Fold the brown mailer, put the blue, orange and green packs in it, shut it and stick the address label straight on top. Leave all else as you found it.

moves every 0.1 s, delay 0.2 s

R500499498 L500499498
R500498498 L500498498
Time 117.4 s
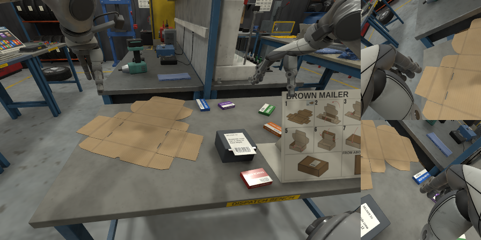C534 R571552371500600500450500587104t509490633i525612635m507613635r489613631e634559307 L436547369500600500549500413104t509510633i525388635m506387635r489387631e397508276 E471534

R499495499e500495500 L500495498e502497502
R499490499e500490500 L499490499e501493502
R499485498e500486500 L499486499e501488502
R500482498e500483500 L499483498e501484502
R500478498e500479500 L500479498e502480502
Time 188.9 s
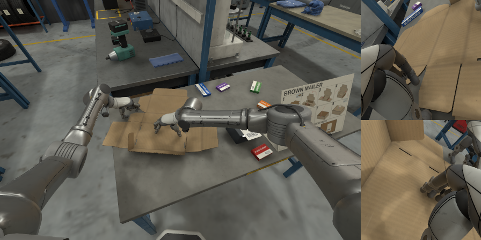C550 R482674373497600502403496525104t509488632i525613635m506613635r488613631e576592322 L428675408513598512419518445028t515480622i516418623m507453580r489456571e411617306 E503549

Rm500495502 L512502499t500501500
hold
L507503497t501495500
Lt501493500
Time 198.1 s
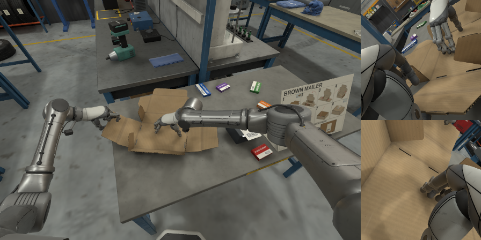C550 R482674373496600502403496525104t508487632i525613635m507613636r488613631e576592322 L417653374524596517414529458029t515481622i516418623m507453580r489456571e391628275 E503549

L541471495497514506500
L538475496498513503500
Rm499493501 L516479498499509501500
L492481500
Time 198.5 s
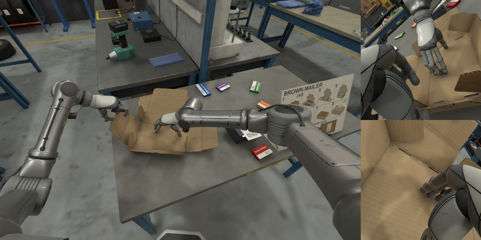C550 R482674373496600502403496525104t508487632i525613635m507613636r488613631e576592322 L430642372517598509405518473029t515481622i516418623m507453580r489456571e391624282 E503549

L477482502
L477483502
L486488502
hold
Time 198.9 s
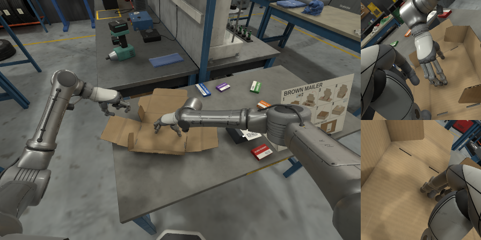C550 R482674373497600502403497524104t508487632i525613635m506613635r488613631e576592322 L430634371516598507403517481028t515480622i516418623m507453580r489456571e388619287 E503549

hold
hold
Rm500493503 L510509516504503503500t500499500i500501500e513501513
L520518532508506505500t501496500i501505500
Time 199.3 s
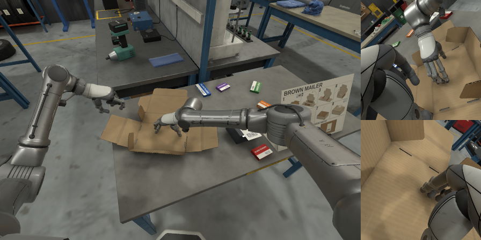C550 R482674373497600502403497524104t508487632i525613635m506613635r488613631e576592322 L426631372517598507403518481028t515480622i516418623m507453580r489456571e387617287 E503549

L526523542511508507500t501492500i501508500
L526522543511508507500t501496500i501505500
L525522542512508507500t500496500i500504500
L525522541512508507500t500499500i500501500
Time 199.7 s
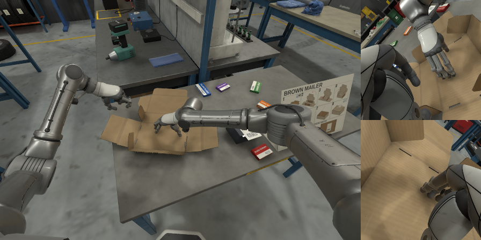C550 R482674373496600502403496524104t508488632i525613635m506613635r488613631e576592322 L432636382512598514402513489022t515476622i517423623m507453580r489456571e393617295 E503549

L524523539512508507500t500495499i500505499m500500499r500500499
L523523537511507506500t500499500i500501500m500500501r500501500
L516525528508505505500t500499500i500501500r500501500
L510526518505503503500t500492499i501508498m500500499r500500499
